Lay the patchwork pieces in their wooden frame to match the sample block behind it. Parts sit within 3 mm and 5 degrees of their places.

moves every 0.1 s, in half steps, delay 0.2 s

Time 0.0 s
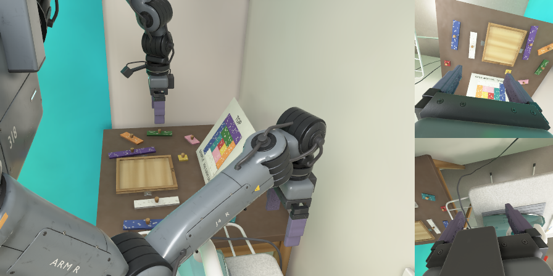C529 R547630392500600500520500402094e482606338 L472624502500600500480500598094e423497501

hold
B501504496
B504514487
B509528475
B513540463
B516549454
B517554450
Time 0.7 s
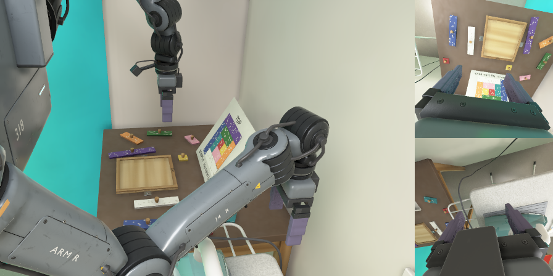C529 R549630394500600500515500401094e481606342 L480625507500600500485500599094e429497507

B518556449
B518554451
B515547456
B512537465
B508524477
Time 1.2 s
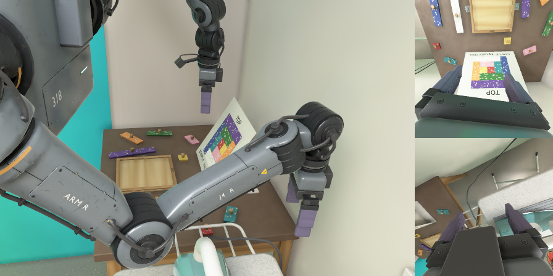C529 R558629400500600500496500400094e481606361 L511624524500600500504500600094e460497533

B503511490
hold
hold
hold
hold
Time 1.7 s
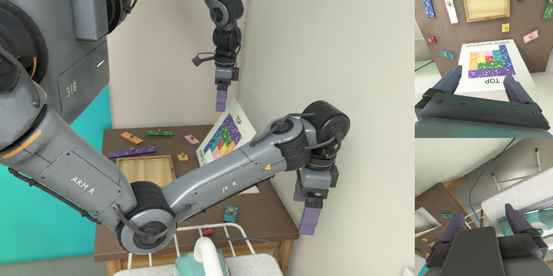C529 R560630401500600500490500400094e482606368 L521624527500600500510500600094e474497542

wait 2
L497502503
L492504508
L488508512501500497500e485508511
L483514516e477514517
L476520519501502497500e473518518
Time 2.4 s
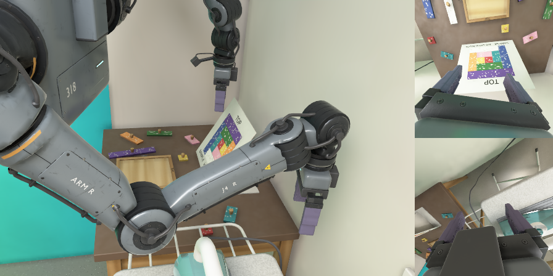C529 R560629401500600500490500400094e482606368 L520625528500600500510500600094e473497542

L469524520e470522522
L463530516499502498500e467526523
L459538511498504496500e463534525
L454546505498506496500e461538526
L452550495499510498500e464546527
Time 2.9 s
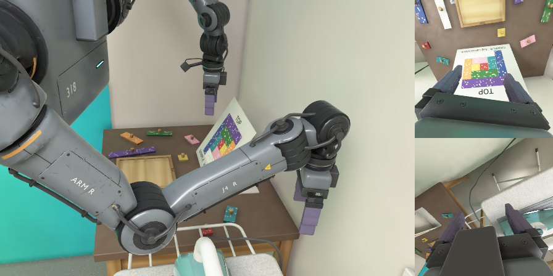C529 R560630401500600500490500400094e482606368 L511632533503600500511500599094e466503547

L450554485498512501500e466554526
L449560472498514501500e473560523
L447562460496518500500e478562519
L451562447496522500500e483566516
L455560437496526502500e489572514
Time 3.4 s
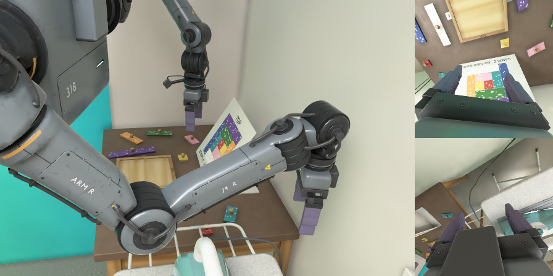C529 R560630401500600500490500400094e482606368 L498647529503600498523502597094e456517554

L455556428495530502500e495576509
L460552424496532502500e504570505
L462546423496536502500e515564500
L464538422498538501500
L468532427499540498500
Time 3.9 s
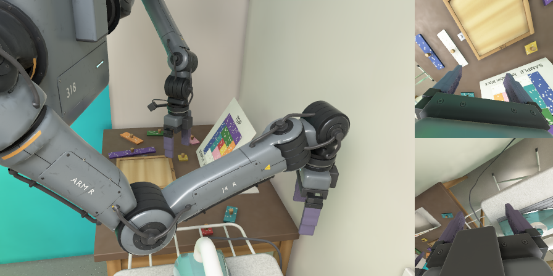C529 R560630401500600500490500400094e482606368 L486663510501600493548506587094e454536557

L470526432500542500500e535550491
L474518441500542500500e538542488
L479514448501544497500e545536483
L475512458504540498500e543530483
L481508471505536498500e541522484
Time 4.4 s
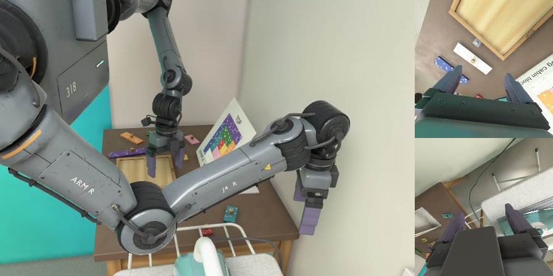C529 R560630401500600500490500400094e482606368 L478670492498600492578506562094e462551555

L485506480505534498500e536516487
L489502485505530498500e531514486
L492500491505526498500e526508491
L493500494504522498500e524504490
L495500498504516498500e520502491
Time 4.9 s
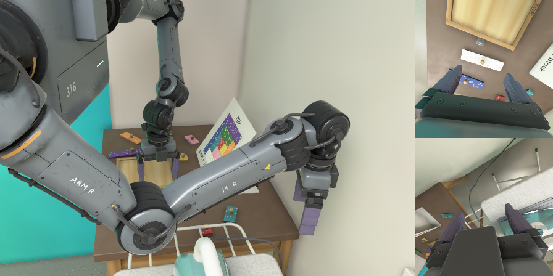C529 R560630401500600500490500400094e482606368 L473671485499600498594502534094e473557551

L497500499504510498500
L499500498502506499500
L500500500
hold
hold
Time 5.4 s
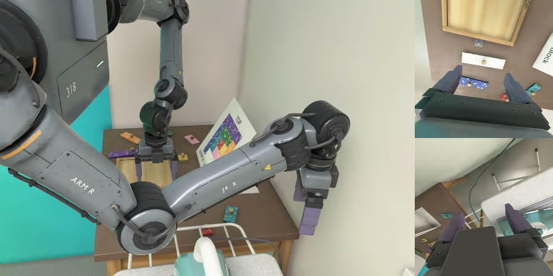C529 R560629401500600500490500400094e482606368 L473671484500600500597500522094e477558549

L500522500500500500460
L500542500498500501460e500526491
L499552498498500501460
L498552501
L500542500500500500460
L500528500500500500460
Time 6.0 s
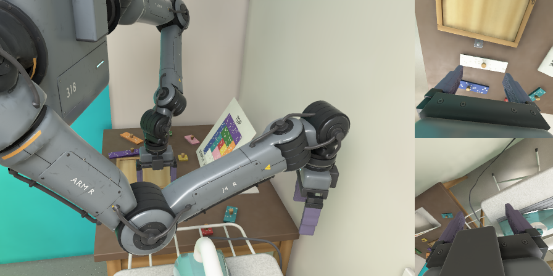C529 R560630401500600500490500400094e482606368 L473679485500600500597500522083e478562547

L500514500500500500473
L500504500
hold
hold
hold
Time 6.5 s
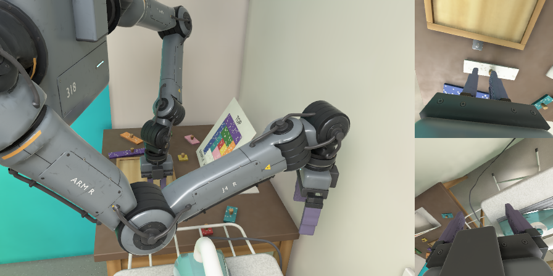C529 R560630401500600500490500400094e482606368 L472686485500600500597500522027e480566545

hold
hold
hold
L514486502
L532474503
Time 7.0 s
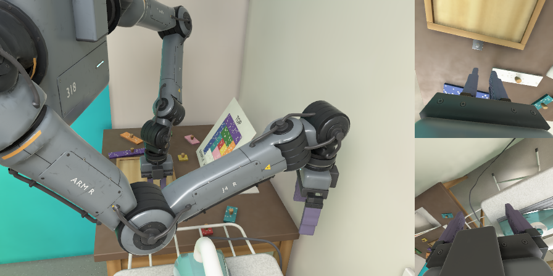C529 R560630401500600500490500400094e482606368 L472686484500600500597500522027e480566545

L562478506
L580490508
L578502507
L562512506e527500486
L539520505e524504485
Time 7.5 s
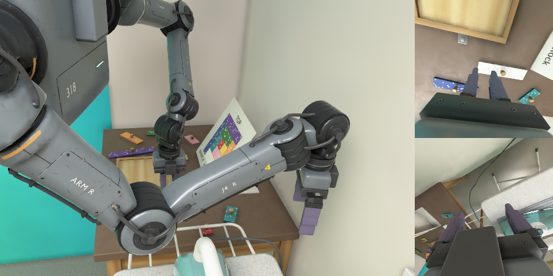C529 R560630401500600500490500400094e482606368 L485682486500600500597500522027e482563545

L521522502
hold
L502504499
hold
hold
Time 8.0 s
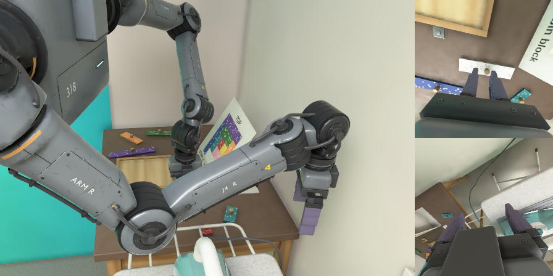C529 R560630401500600500490500400094e482606368 L494686487500600500597500522027e487564542

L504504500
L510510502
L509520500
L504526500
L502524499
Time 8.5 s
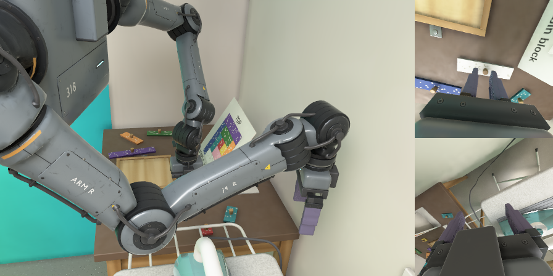C529 R560630401500600500490500400094e482606368 L495687487500600500597500522027e487565542

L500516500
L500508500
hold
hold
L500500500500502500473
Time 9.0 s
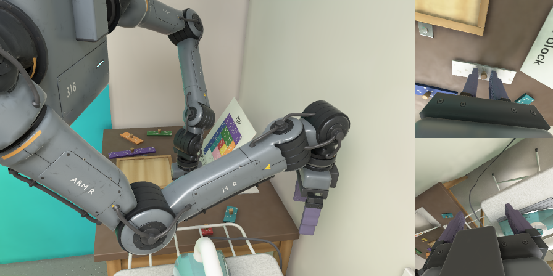C529 R560630401500600500490500400094e482606368 L496692487500600500597500523027e489567540

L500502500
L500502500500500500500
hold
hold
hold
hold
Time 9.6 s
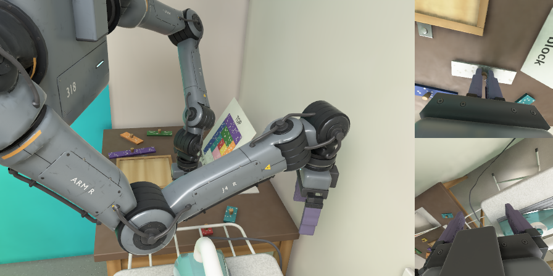C529 R560630401500600500490500400094e482606368 L496693487500600500598500522012e489568540

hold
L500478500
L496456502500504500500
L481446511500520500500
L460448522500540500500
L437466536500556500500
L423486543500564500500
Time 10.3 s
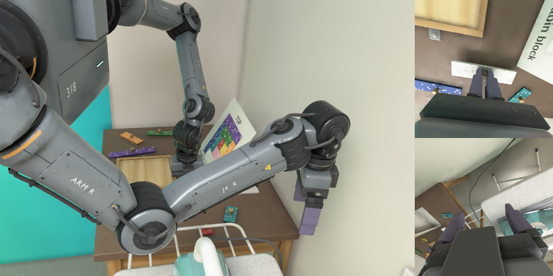C529 R560629401500600500490500400094e482606368 L494685488500600500599500515012e486563543

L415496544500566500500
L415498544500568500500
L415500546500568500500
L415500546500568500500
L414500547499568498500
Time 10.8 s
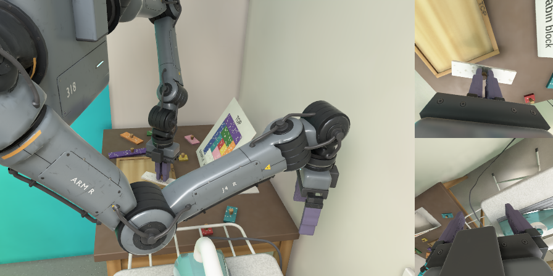C529 R560630401500600500490500400094e482606368 L474680499500600500591500458012e469554553

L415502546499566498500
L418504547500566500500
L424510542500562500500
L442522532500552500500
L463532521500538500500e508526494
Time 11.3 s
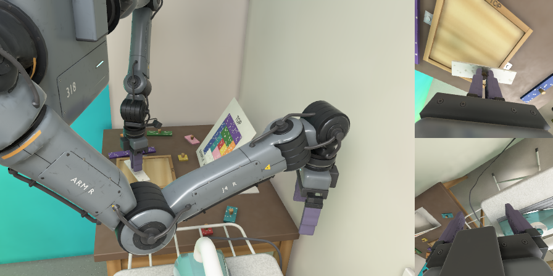C529 R560630401500600500490500400094e482606368 L450680512500600500548500412012e455547557

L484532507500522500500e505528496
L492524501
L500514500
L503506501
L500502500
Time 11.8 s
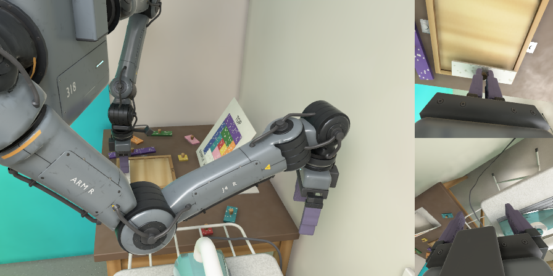C529 R560629401500600500490500400094e482606368 L441687516500600500520500402012e455552556

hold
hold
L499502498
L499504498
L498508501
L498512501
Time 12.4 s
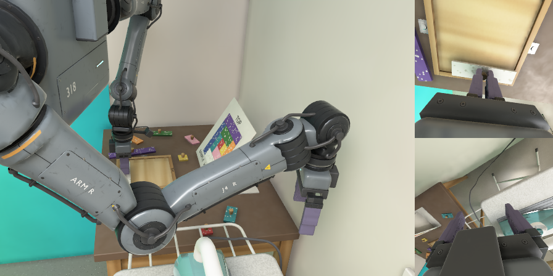C529 R560630401500600500490500400094e482606368 L441688516500600500520500402012e456553556

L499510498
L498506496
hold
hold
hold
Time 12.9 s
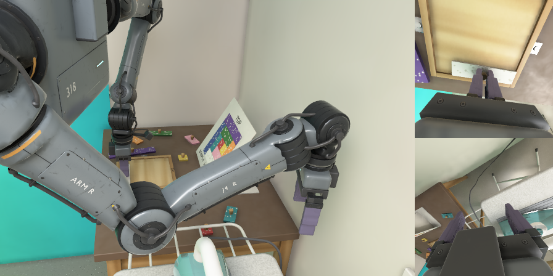C529 R560630401500600500490500400094e482606368 L441691516500600500520500402012e456556555

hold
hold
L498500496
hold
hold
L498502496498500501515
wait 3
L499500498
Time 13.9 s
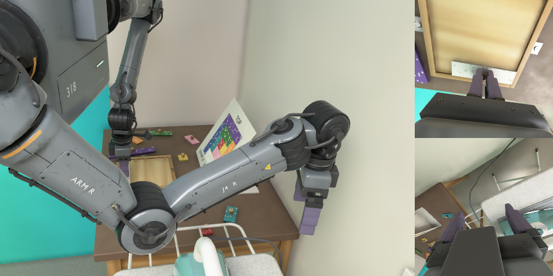C529 R560629401500600500490500400094e482606368 L441691516500600500520500402012e456556555

hold
L501496502
L501478502
L500458509500498500500
L500456544500494500500
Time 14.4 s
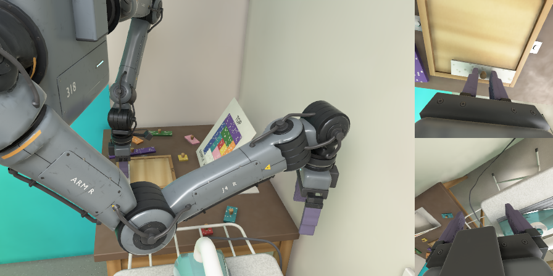C529 R560630401500600500490500400094e482606368 L441690516500600500520500402027e456556555

L500466579500492500500
L500482598500490500500
L498494606500488500500
L498500604500488500500
L498504599500490500500
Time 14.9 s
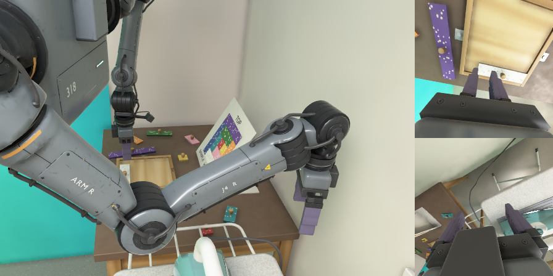C529 R560630401500600500490500400094e482606368 L440682533500600500527500404027e450541558

L499510581500492500500
L499514566500494500500
L498518540500496500500
L500520520500496500500
hold
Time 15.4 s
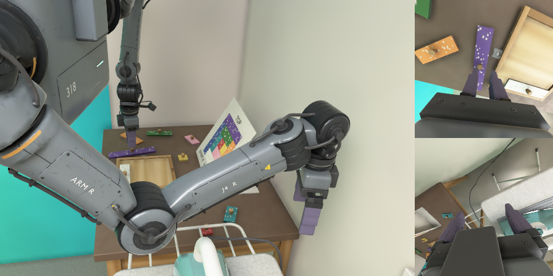C529 R560630401500600500490500400094e482606368 L440684556500600500535500406027e450538558

L501504502
hold
hold
L500514500
L499528503
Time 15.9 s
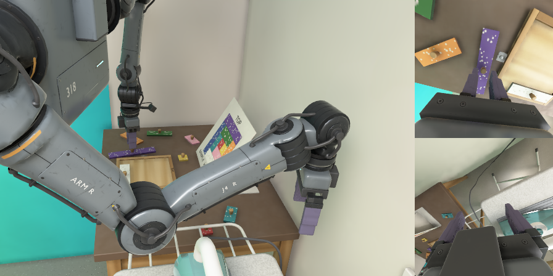C529 R560630401500600500490500400094e482606368 L440686557500600499536500407027e451541557

L500530500
L500522500
L500512500
hold
hold
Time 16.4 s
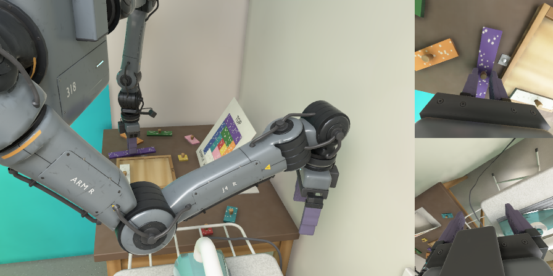C529 R560630401500600500490500400094e482606368 L440692558500600499536500407027e453547557

L500500500500500500473
hold
hold
hold
hold
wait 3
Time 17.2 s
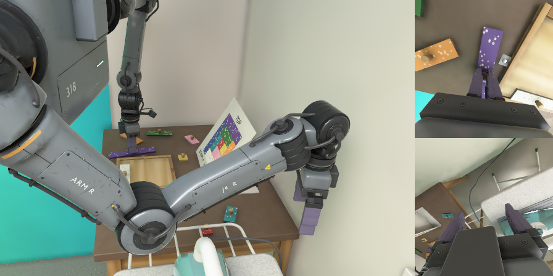C529 R560630401500600500490500400094e482606368 L440692558500600499536500407012e453548557

L500480500
L501456497500496500500
L514442492500478500500
L529444476500458500500
L546462460498444501500
L558484448498436501500e485488500
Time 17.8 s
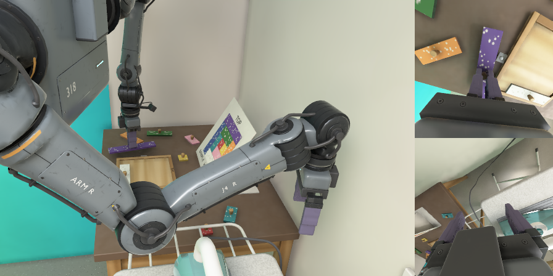C529 R560630401500600500490500400094e482606368 L441684557500600500543500409012e450539558

L566496442498432501500e496504500
L566498442498432501500e504512500
L563500444498434501500
L565502443498434501500
L563504444496432502500
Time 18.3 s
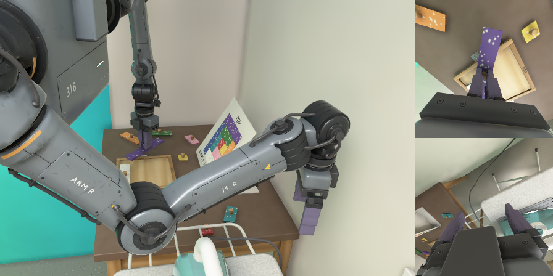C529 R560629401500600500490500400094e482606368 L456679543500600499586499449012e448535558

L564508448498434501500
L550522459498442501500
L533534470498454501500
L513530485498474501500
L503522497500490500500
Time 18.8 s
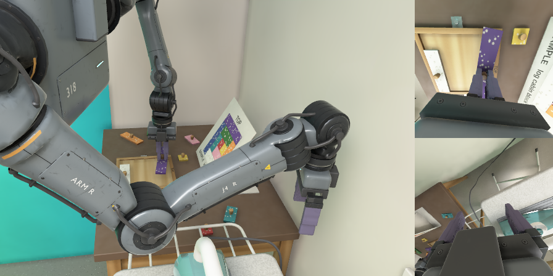C529 R560629401500600500490500400094e482606368 L473682529501600497600500508012e454543557

L499514503
L500508500
hold
hold
hold
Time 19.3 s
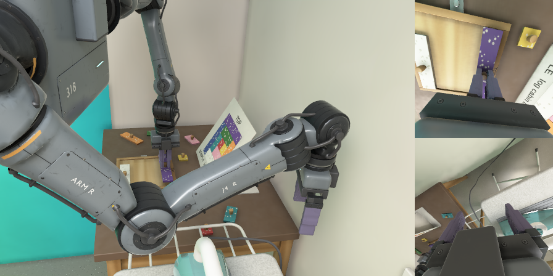C529 R560630401500600500490500400094e482606368 L475687527501600496598500520012e458548556

hold
L500502500
L500504500
L500508500
L500512500
L501508502
L501504502
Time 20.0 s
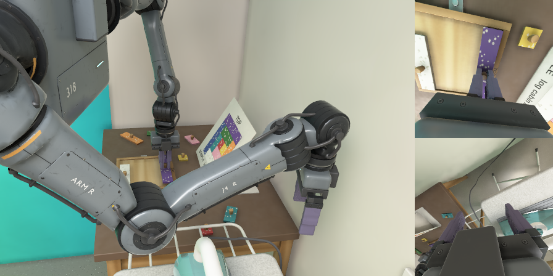C529 R560630401500600500490500400094e482606368 L475688527501600496598500520012e458549556

L501506502504500500500
L500508500507500501500
L502506499505500502500
L503502501
hold
